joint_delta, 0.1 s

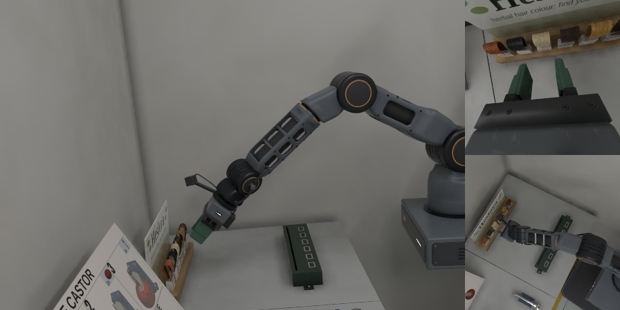R joints -12 51 78 149 -10 37, 725 130 126, 68 6 -73, 8 -100 0, 39. Torso joints 559. Camera 451 1373 602, 13 -97 -22, -99 -11 -10

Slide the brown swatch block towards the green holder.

R502541450514492485500
